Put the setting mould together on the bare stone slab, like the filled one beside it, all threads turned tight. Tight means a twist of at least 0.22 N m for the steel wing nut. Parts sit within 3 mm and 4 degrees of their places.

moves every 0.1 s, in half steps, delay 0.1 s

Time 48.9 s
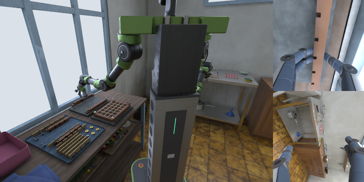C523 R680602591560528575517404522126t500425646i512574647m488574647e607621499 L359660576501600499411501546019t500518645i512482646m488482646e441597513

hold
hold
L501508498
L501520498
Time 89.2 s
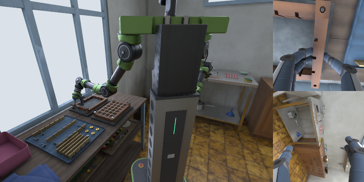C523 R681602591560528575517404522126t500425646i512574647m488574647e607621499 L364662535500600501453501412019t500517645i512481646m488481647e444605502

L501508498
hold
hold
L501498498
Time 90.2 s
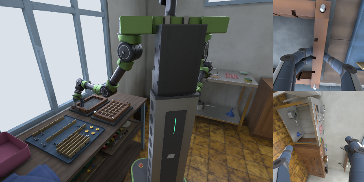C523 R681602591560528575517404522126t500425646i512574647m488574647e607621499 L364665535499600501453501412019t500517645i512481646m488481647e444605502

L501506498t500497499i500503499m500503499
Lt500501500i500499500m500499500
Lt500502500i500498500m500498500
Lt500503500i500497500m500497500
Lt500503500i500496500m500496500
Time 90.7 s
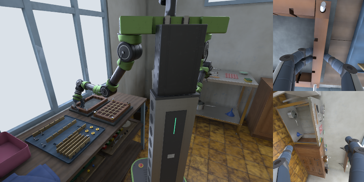C523 R681602591560528575517404522126t500425646i512574647m488574647e607621499 L364666535499600501453501412023t500520646i512479646m488479647e444605502

Li500497500m500497500
Lt500503500i500499500
hold
Lt500502500
hold
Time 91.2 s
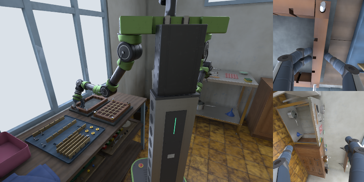C523 R681602591560528575517404522126t500425646i512574647m488574647e607621499 L364666535499600501453501412031t500524646i512477646m488476647e444605502

Lt500501500
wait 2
L501484498
L502468496t500499500m500501500
L508446488i500501500
L519434476500498500500
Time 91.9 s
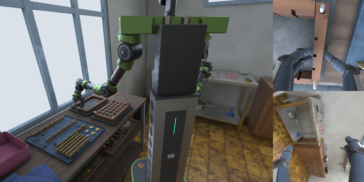C523 R680602591560528575517404522126t500425646i512574647m488574647e607621499 L364662535499600501453501412030t500524646i512477646m488477647e445605501

L539444448500494500500
L559462420498492499500
L582482387498488499500
L598492365498486499500
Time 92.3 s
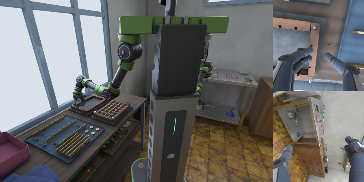C523 R681602591560528575517404522126t500425646i512574647m488574647e607621499 L373655524499600501457500410029t500524646i512478646m488477647e453612494

L607498350498486499500
L612500345498486499500
L613508346498484499500
L610518349498484499500
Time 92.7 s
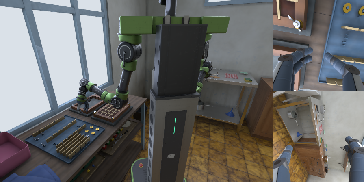C523 R681602591560528575518404522126t500425646i512574647m488574647e607621499 L391655499499600501465500406029t500524646i512478646m488477647e473620479

L601530362498486499500
L587540382498488499500
L564538416498492499500
L540530446498494499500
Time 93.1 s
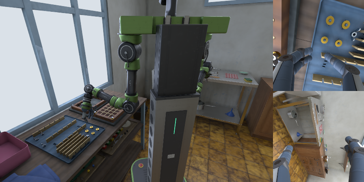C523 R681602591560528575518404522126t500425646i512574647m488574647e607621499 L406660479499600500472500404029t500524646i512478646m488477647e492622471

L520516472
hold
hold
hold
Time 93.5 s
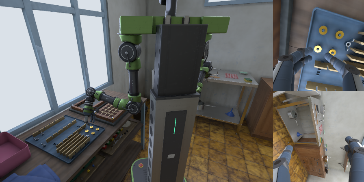C523 R681602591560528575518404522126t500425646i512574647m488574647e607621499 L408663476499600500473499404029t500524646i512478646m488477647e495622470

hold
hold
L499502497
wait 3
L499506497
L497516496501500498500
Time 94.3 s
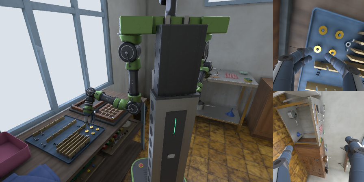C523 R681602591560528575518404522126t500425646i512574647m488574647e607621499 L408663475499600500473499404029t500524646i512478646m488477647e495622470

L497526496
L499534497
L501540498
L501540498
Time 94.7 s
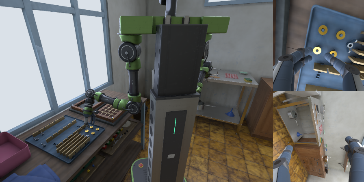C523 R681602591560528575518404522126t500425646i512574647m488574647e607621499 L408667475500600500473500404029t500524646i512478646m488477647e495622470

L501530498
L499520497
hold
hold
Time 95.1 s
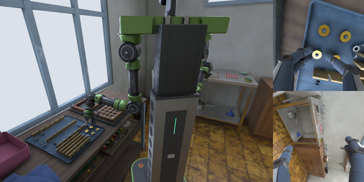C523 R681602591560528575518404522126t500425646i512574647m488574647e607621499 L408672475500600500473500404029t500524646i512478646m488477647e496622470

hold
Lt500496500i500504500m500505500
Lt500495500i500505500
Lt500495500m500505500
Lt500495500i500505500m500505500
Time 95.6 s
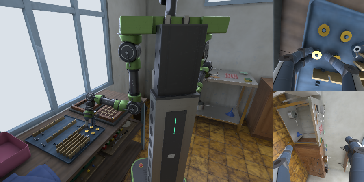C523 R681602591560528575518404522126t500425646i512574647m488574647e607621499 L408672475500600500473500404022t500520646i512481646m488481647e496622470

Lt500495500i500505500m500505500
Lt500495500i500501500m500506500
Lt500497500i500499500m500501500
Lt500495498i500505498m500505498
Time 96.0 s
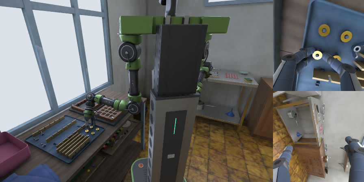C523 R681602591560528575518404522126t500425646i512574647m488574647e607621499 L408672475500600500473500404016t500516646i512483647m488484647e496622470

L501502498t500489495i500510496m500509496
Lt500485493i500514495m500513495
Lt500487494
L501494498
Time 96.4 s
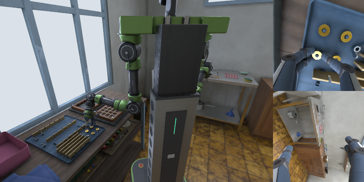C523 R681602591560528575518404522126t500425646i512574647m488574647e607621499 L408673475500600500473500404012t500514645i512484646m488484646e496622470

L499490497
L499486497
L499486497
hold
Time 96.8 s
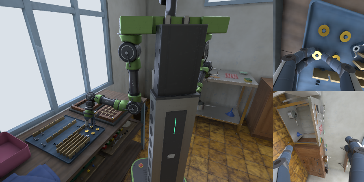C523 R681602591560528575518404522126t500425646i512574647m488574647e607621499 L408671475500600500473500404012t500514644i512484646m488485646e496622470

L500494500
hold
hold
hold
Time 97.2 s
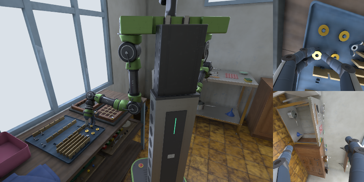C523 R681602591560528575518404522126t500425646i512574647m488574647e607621499 L408670475500600500473500404012t500514644i512484646m488485646e496622470

L496486507
L489468522500502500500
L473438551500508500500
L457414583501512498500
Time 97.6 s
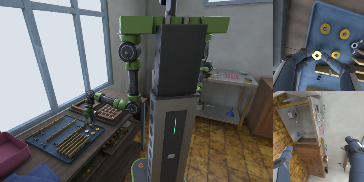C523 R681602591560528575518404522126t500425646i512574647m488574647e607621499 L406666479500600500472500404012t500514644i512484646m488485646e493622470

L440410618501518498500
L430422642502520496500
L423450656504522497500
L421474660504522497500
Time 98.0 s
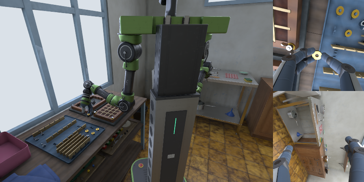C523 R681602591560528575518404522126t500425646i512574647m488574647e607621499 L395653500501600500462500408012t500514644i512484646m488485646e475621479

L428498647504520497500
L440512627503518499500
L456516590503514499500
L472514557
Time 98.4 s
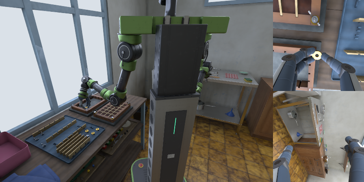C523 R680602591560528575517404522126t500425646i512574647m488574647e607621499 L384654522503600500452502412012t500514644i512484646m488485646e461616490

L486508529
hold
hold
L501498498502500501500
